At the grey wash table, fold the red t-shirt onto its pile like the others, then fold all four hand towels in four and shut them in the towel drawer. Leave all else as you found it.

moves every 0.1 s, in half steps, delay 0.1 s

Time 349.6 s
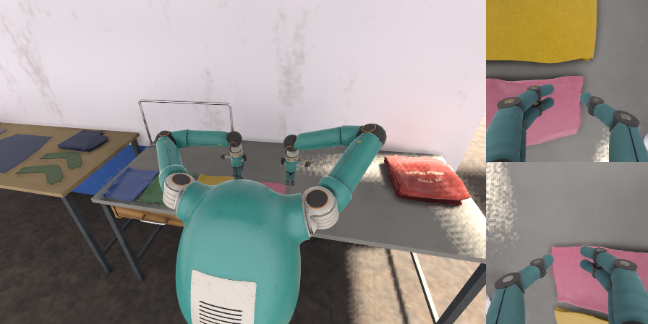C534 R549689495507597525477526406040t500471645i512528647m488528647e606609444 L488689510506597525523474594039t500529645i512472647m488473647e409631495

B496515500
B495517500
B494519500
B494521500
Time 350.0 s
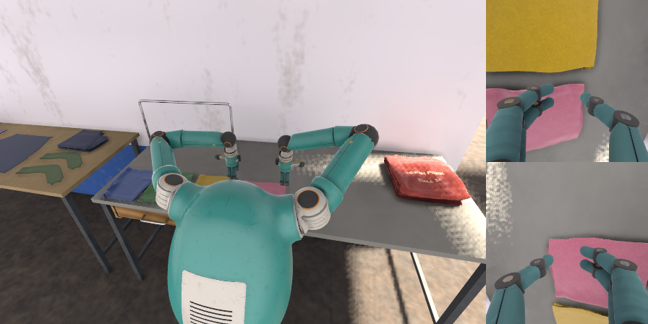C534 R542689495507597525477526406040t500471645i512528647m488528647e598609444 L482689510506597525523474594039t500529645i512472647m488473647e401631495

B494522500
B493524500
B492525499
B492527499
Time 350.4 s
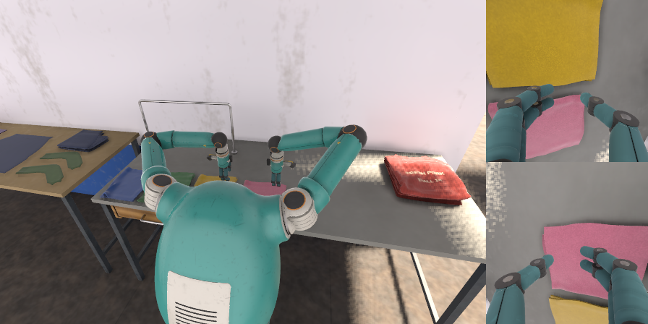C534 R532689494507597525477526406040t500471645i512528647m488528647e587609443 L471689510506597525523474594039t500529645i512472647m488473647e390631495

B492528500
B491529500
B491531500
B491533500
